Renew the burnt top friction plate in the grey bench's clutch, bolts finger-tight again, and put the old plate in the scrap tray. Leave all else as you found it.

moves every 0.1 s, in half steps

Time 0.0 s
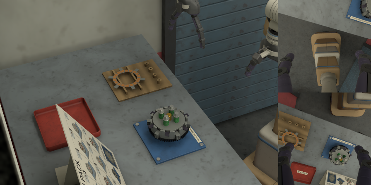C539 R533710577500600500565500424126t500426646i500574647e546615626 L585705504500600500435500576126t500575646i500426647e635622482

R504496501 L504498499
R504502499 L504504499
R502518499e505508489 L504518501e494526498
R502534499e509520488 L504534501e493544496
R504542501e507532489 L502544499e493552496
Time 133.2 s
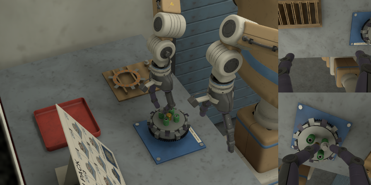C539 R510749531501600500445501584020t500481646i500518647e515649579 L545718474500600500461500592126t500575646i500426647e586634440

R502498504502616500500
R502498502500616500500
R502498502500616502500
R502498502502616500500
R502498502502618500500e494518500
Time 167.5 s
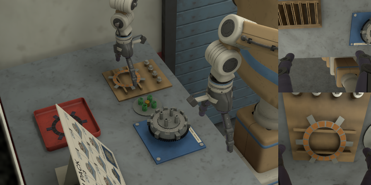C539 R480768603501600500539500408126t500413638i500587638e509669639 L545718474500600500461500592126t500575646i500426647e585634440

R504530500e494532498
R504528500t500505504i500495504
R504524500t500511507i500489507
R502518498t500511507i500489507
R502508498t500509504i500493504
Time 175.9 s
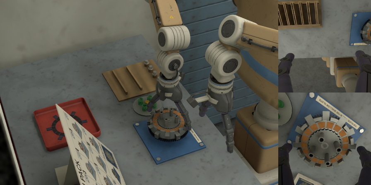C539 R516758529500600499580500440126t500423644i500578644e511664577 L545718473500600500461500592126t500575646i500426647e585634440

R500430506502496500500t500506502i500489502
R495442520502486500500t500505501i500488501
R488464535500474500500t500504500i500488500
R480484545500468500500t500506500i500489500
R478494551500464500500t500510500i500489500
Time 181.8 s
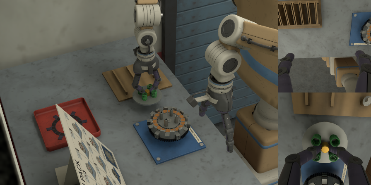C539 R499759568500600500592500539011t500487646i500515646e504660613 L545718474500600500461500592126t500575646i500426647e585634440

R507420488
R515422471
R526444449e512464453
R535472430e509480431
R538488420e506494422
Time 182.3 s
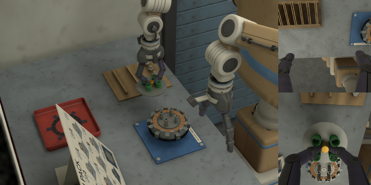C539 R504744557500600500592500539011t500487646i500515646e508650605 L545718474500600500461500592126t500575646i500426647e585634440

R538494418e508502420
R538496420e514504419
R538498420
R536498428
R531498438
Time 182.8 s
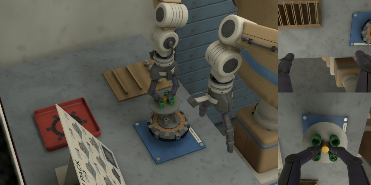C539 R514744535500600501592499539011t500487646i500515646e512651584 L545718473500600500461500592126t500575646i500426647e585634440

R520506461
R511512481
R506508494
R502500500
hold
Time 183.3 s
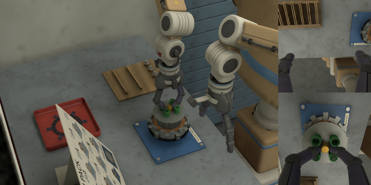C539 R517746529500600500592500539011t500487646i500515646e514653578 L545718473500600500461500592126t500575646i500426647e585634440

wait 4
R500498504
hold
hold
hold
R502502502
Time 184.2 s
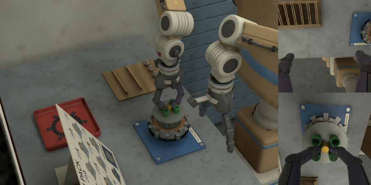C539 R516746529500600500592500539011t500487646i500515646e513653578 L545718473500600500461500592126t500575646i500426647e585634440

R502506502
R502508502
R502510502
R502512502
R502514502
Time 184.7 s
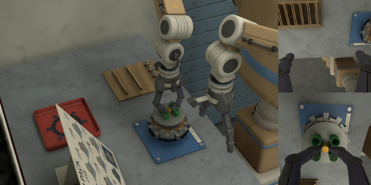C539 R516750529500600500592500539011t500487646i500515646e513655578 L545718473500600500461500592126t500575646i500426647e585634440

R502518502
R502520502
R502516502
R502510502
R502504502
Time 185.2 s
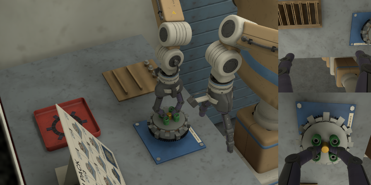C539 R517755529500600500592500539011t500487646i500515646e512659577 L545718473500600500461500592126t500575646i500426647e585634440

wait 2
Rt500516493i500476489
Rt500505498i500491497
Rt500499500i500501500
Rt500497500i500503500
Rt500496500i500504500
R502492504
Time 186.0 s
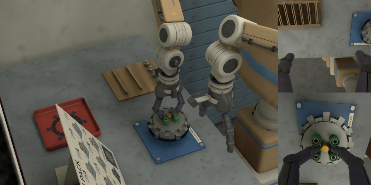C539 R517755529500600500592500539019t500483646i500518647e512659576 L545718473500600500461500592126t500575646i500426647e585634440

R500470504
R501450512t500500499i500499500
R498446550t500501500
R496454590t500501500e482460585
R494472614t500500501
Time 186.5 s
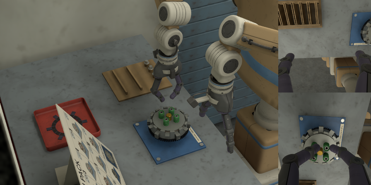C539 R515744542500600499592501539019t500482646i500518647e510651588 L545718473500600500461500592126t500575646i500426647e585634440

R492490625
R492504627t500499500
R492510629
R492516627e506514616
R494522622e515518609
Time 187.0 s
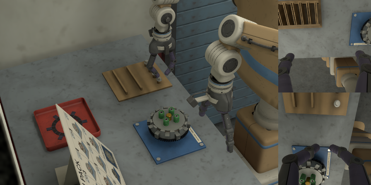C539 R513746577500600499592500539019t500481646i500518647e508651621 L545718474500600500461500592126t500575646i500426647e585634440

R494530620
R495538610
R496552586
R499564556
R499562528e499554518
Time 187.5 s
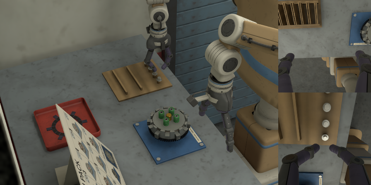C539 R511761600501600500592499539019t500481646i500518647e514663645 L545718474500600500461500592126t500575646i500426647e585634440

R503552512
R504528502
R502506498
hold
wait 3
R504496498
